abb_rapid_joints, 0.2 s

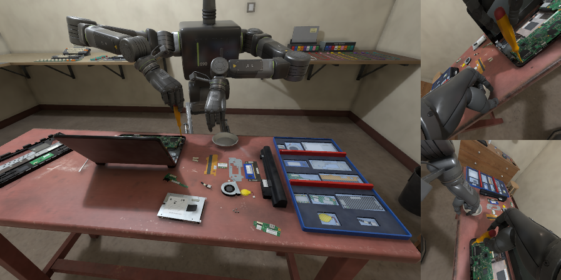R joints 130 64 -121 119 102 -40 5, 465 -189 140, -4 11 -99, 70 71 5, 8, tips 15 30 124, 16 61 126, 7 45 63, -10 43 56, -22 41 51. L joints 88 15 -91 113 42 -83 80, 450 -63 42, 0 0 -100, -94 33 0, 9, tips 15 -30 125, 15 -64 126, 6 -43 75, -10 -40 66, -21 -39 60. Torso joints 174. Base. Camera 1098 -165 399, -83 12 -54, 16 99 -2
T_ROB_R: MoveAbsJ [129.9,64.4,-121.0,118.7,101.8,-40.4,5.2], vmax, fine, tool0;
T_ROB_R: g_MoveTo 7.6;
T_ROB_R: Set_thumb [15.3,30.2,124.3];
T_ROB_R: Set_index [15.7,60.6,126.1];
T_ROB_R: Set_middle [6.7,45.1,62.8];
T_ROB_R: Set_ring [-10.0,43.2,55.9];
T_ROB_R: Set_little [-22.0,41.5,51.3];
T_ROB_L: MoveAbsJ [88.2,15.3,-90.6,112.8,41.6,-83.4,79.9], vmax, fine, tool0;
T_ROB_L: g_MoveTo 9.2;
T_ROB_L: Set_thumb [15.3,-29.6,124.7];
T_ROB_L: Set_index [15.0,-64.3,125.8];
T_ROB_L: Set_middle [6.3,-43.4,74.7];
T_ROB_L: Set_ring [-9.7,-40.1,66.4];
T_ROB_L: Set_little [-20.8,-39.2,59.7];
Set_torso [174.1];
Set_base [0.0,0.0,0.0];

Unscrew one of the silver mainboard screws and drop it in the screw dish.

T_ROB_R: MoveAbsJ [121.9,62.3,-111.6,109.7,121.3,-49.6,-27.1], vmax, fine, tool0;
T_ROB_R: g_MoveTo 0.0;
T_ROB_R: Set_thumb [16.4,39.3,122.0];
T_ROB_R: Set_index [17.4,50.6,122.9];
T_ROB_R: Set_middle [6.6,45.1,63.2];
T_ROB_R: Set_ring [-10.2,42.5,56.5];
T_ROB_R: Set_little [-21.6,41.5,51.3];
T_ROB_L: MoveAbsJ [88.7,15.3,-90.3,113.2,42.0,-83.9,79.9], vmax, fine, tool0;
T_ROB_L: Set_thumb [15.4,-29.2,124.3];
T_ROB_L: Set_index [14.7,-64.2,125.8];
T_ROB_L: Set_middle [6.1,-43.5,74.2];
T_ROB_L: Set_ring [-9.8,-39.5,65.8];
T_ROB_L: Set_little [-21.1,-39.2,59.0];
Set_torso [171.0];
Set_base [0.0,-0.2,0.0];
